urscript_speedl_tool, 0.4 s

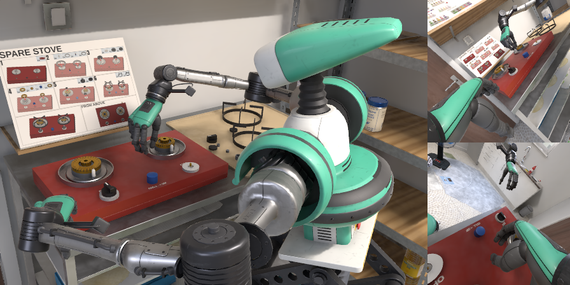R -162 588 1137, -1 100 0, -50 -1 -87, 25, tips 15 27 124, 23 67 125, 7 67 125, -10 41 66, -22 39 59. L -284 608 762, -6 92 39, 13 39 -91, 90, tips 15 6 125, 21 -99 126, 4 -99 125, -12 -100 122, -28 -99 104. Base. Camera 729, 2 44 90, 100 -5 0

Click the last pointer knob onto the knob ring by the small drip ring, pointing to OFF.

speedl(in_tool([0.004, -0.233, 0.003, 0.00, -0.01, -0.56]), a=5) # right
rq_move(191) # right
set_thumb([0.000, 0.000, 0.000]) # right
set_index([0.000, 0.000, 0.000]) # right
set_middle([0.000, 0.000, 0.000]) # right
set_ring([0.000, 0.000, 0.000]) # right
set_little([0.000, 0.000, 0.000]) # right
speedl(in_tool([0.000, 0.000, 0.000, 0.00, 0.00, 0.00]), a=5) # left
rq_move(16) # left
set_thumb([0.000, 0.000, 0.000]) # left
set_index([0.000, 0.000, 0.000]) # left
set_middle([0.000, 0.000, 0.000]) # left
set_ring([0.000, 0.000, 0.000]) # left
set_little([0.000, 0.000, 0.000]) # left
set_base([0.000, 0.000, 0.000])
